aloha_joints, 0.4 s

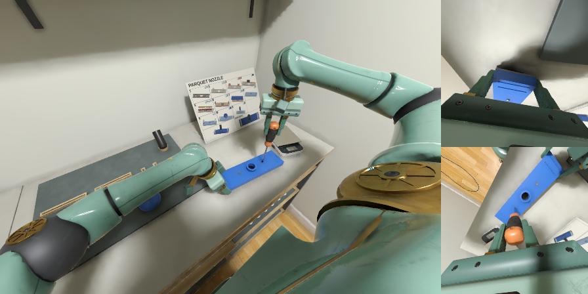R joints 52 89 -31 120 140 -126 120, 368 -431 209, -1 1 -100, 69 72 0, 31. L joints 79 -16 -93 66 97 -70 1, 399 -241 28, -7 -43 -90, 99 -15 0, 79. Torso joints 282. Base. Head -37 44. Camera 154 -49 521, 57 -43 -70, -60 -80 0
[1.372, -0.275, -1.626, 1.152, 1.701, -1.222, 0.026, 0.72, 0.911, 1.547, -0.535, 2.091, 2.451, -2.205, 2.087, 0.28, 0.282, 0.000, 0.000, 0.000, -0.642, 0.771]

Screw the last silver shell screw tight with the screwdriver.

[1.370, -0.281, -1.627, 1.139, 1.704, -1.225, 0.022, 0.63, 0.913, 1.554, -0.548, 2.091, 2.431, -2.172, 2.646, 0.20, 0.282, 0.000, 0.000, 0.000, -0.642, 0.771]
